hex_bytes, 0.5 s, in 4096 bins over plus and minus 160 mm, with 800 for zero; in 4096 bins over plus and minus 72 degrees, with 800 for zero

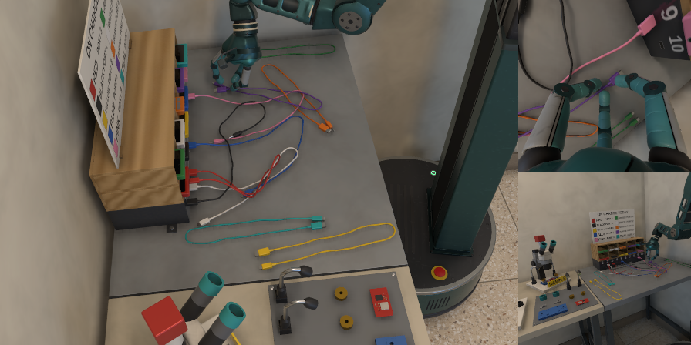R -134 1008 1105, -33 94 2, -43 -17 89, 20, tips 0 -15 153, 23 13 152, -12 7 152. Base. Camera 1058, -5 78 62, 100 6 0

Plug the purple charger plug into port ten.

7D183884684C7927CFD7480080080080D807802800800800800800800
